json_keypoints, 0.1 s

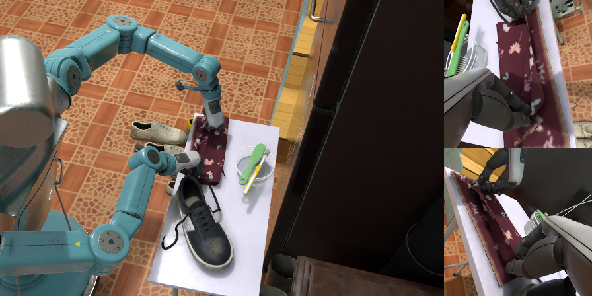R 510 268 624, 19 15 -97, 75 62 24, 0, tips 15 40 125, 22 49 125, 6 49 126. L 518 466 626, -11 32 -94, -60 73 32, 0, tips 14 -38 125, 22 -48 125, 4 -48 126. Camera 698 -523 1807, -8 61 -79, 97 22 6
{"right": {"points": [487.7, 249.9, 740.2, 502.5, 261.9, 621.3, 517.4, 274.3, 626.1], "thumb": [14.6, 39.6, 125.0], "index": [21.8, 49.5, 125.4], "middle": [6.1, 48.6, 126.4]}, "left": {"points": [532.0, 427.4, 738.8, 512.5, 473.7, 629.3, 524.5, 459.1, 622.8], "thumb": [13.6, -38.5, 125.3], "index": [21.8, -48.3, 125.1], "middle": [4.0, -47.9, 125.6]}}

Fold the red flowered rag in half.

{"right": {"points": [486.9, 249.4, 739.3, 501.7, 261.3, 620.3, 516.6, 273.8, 625.1], "thumb": [17.5, 65.5, 114.2], "index": [19.0, 31.2, 116.8], "middle": [4.9, 38.7, 120.9]}, "left": {"points": [525.1, 444.1, 740.8, 510.7, 475.1, 625.4, 523.4, 460.1, 621.5], "thumb": [17.5, -66.5, 113.4], "index": [18.3, -31.5, 116.7], "middle": [4.9, -38.5, 120.4]}}
